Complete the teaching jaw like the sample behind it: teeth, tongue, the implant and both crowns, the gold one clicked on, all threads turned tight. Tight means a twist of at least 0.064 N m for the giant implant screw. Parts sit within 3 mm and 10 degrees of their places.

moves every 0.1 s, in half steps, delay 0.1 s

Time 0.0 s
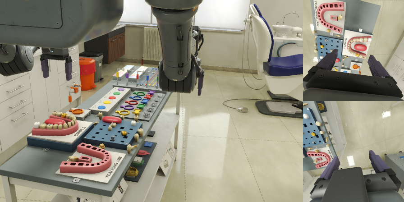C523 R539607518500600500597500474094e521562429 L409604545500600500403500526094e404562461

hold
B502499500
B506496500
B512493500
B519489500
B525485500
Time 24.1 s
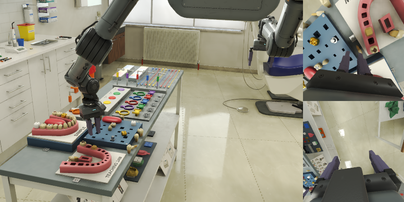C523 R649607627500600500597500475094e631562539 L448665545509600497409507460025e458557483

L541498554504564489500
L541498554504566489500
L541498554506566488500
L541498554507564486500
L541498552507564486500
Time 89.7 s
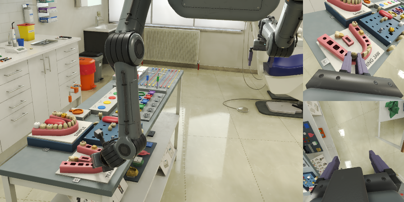C523 R648607627500600500597500475094e631562539 L457670492463559572589501545017e485555462

hold
hold
L498500500
hold
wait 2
L498482500
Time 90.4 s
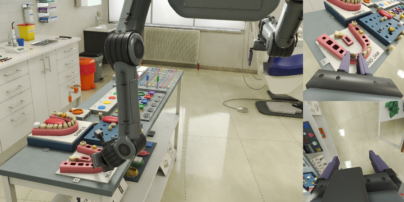C523 R649607627500600500597500475094e631562539 L457670492463559572589500545024e485555462

L499462504
L495454513497502503500
L493456532489506505500
L487472560479514507500
L482492582471520509500
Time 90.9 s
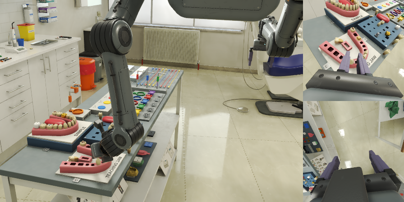C523 R649607627500600500597500475094e631562539 L456661496463561570590504544024e474544456

L482506601467524509500
L483510604465526510500
L481510605467526508500
L480510603466528506500
L480510603466530506500e430488580
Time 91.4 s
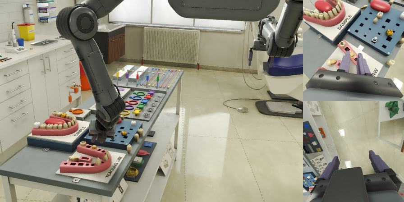C523 R649607627500600500597500475094e631562539 L451662525472579554596523516024e444537474

L481510605466530506500
L480510603468530503500
L479508605469532501500
L480508603469534499500
L480508603469534499500
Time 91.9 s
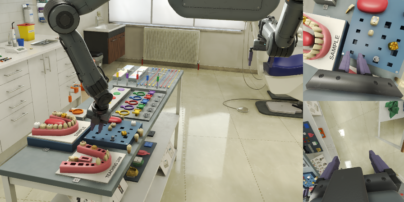C523 R648607627500600500597500475094e631562539 L445664553482592535594526479024e430535500

L480508601470534496500e490514592
L480508601470534495500e504526589
L481508597472534494500
L483506596473534492500
L483506588475532491500
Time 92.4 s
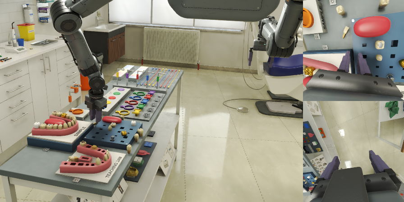C523 R648607627500600500597500475094e631562539 L440666579492598516584515447024e430540520

L487506579478528493500
L494512553487520495500
L498520527493510495500
L499518506
hold
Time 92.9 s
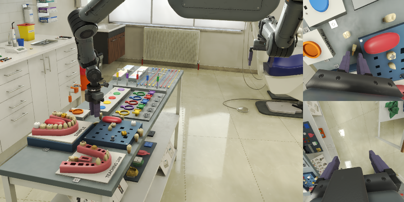C523 R648607627500600500597500475094e631562539 L437670596501600500571500429024e441549542

hold
hold
hold
L500514500
L500530498
L503540497
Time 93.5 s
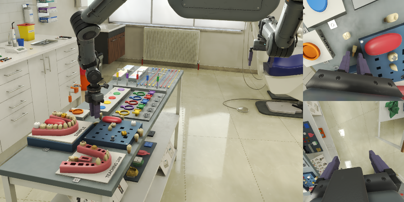C523 R648607627500600500597500475094e631562539 L437671596500600500571500429024e442550543

L502540500
L500534500e529514526
L498524500e522508524
L498512500e513504513
hold
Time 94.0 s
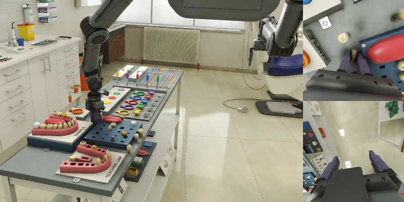C523 R649607627500600500597500475094e631562539 L437681596500600500571500429024e450555549

hold
L498500500500500500496
hold
hold
hold
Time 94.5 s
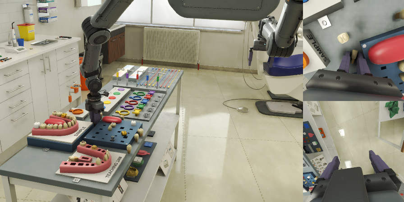C523 R649607627500600500597500475094e631562539 L437681596500600500571500429024e450555549

L500500500500500500496
hold
L500500500500500500496
hold
L500500500500500500496
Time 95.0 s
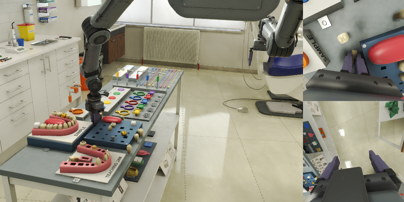C523 R648607627500600500597500475094e631562539 L437681596500600500571500429014e450555549

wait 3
L500482500
L503466495
L507458478
L523458458
L532460441
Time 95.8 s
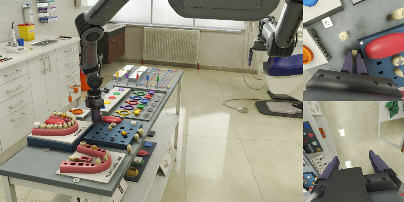C523 R648607627500600500597500475094e631562539 L438674593500600500571500429013e439548541

L535466437
L530474450
L519484467
L508492488
hold
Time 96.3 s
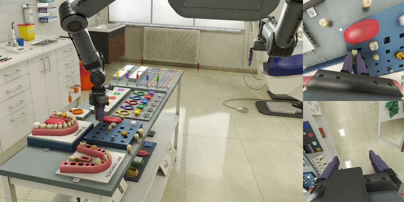C523 R649607627500600500597500475094e631562539 L445667580500600500571500429013e432540533

L500500500
hold
hold
L500512498
L500524500
L502528500
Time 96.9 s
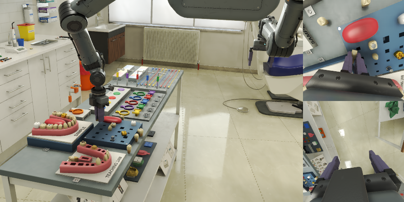C523 R648607627500600500597500475094e631562539 L445669580500600500571500429013e433542533

L502524502
L500520500
L500516500
hold
hold
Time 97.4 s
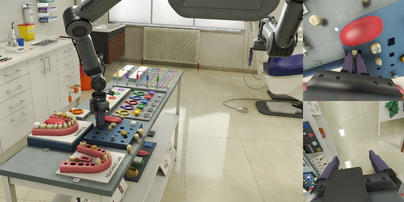C523 R649607627500600500597500475094e631562539 L446674580500600500571500429013e436546534

hold
L500500500500500500510
L500500500500500500509
hold
hold
hold
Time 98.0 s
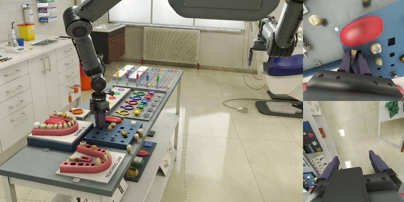C523 R649607627500600500597500475094e631562539 L446674580500600500571500429022e436546534

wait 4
L500492502495500505503
L502480502488500511500
L506466507480498519500
L506456507473498527500
L508452508472498529500e533524544
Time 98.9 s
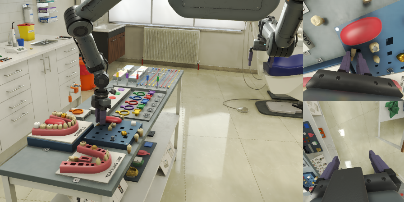C523 R648607627500600500597500475094e631562539 L446669580490599489571500430023e438546540

L506454507473498527500
L503464503478498519500
L503476503485498514500
L502490502
hold
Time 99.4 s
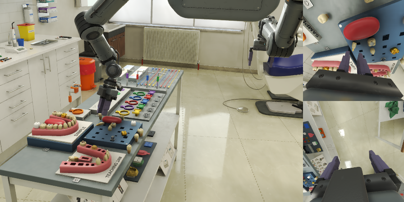C523 R649607627500600500597500475094e631562539 L448659582472592471572500431025e445551548

hold
hold
L500500500
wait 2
L498514498494500508500
L495532497485500514500
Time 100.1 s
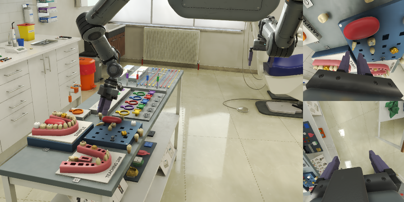C523 R648607627500600500597500475094e631562539 L447660582471591470572500431025e447552549

L498544498479500517500
L496546499480500519500
L498540500487502513500
L500530500495502507500
L498516498
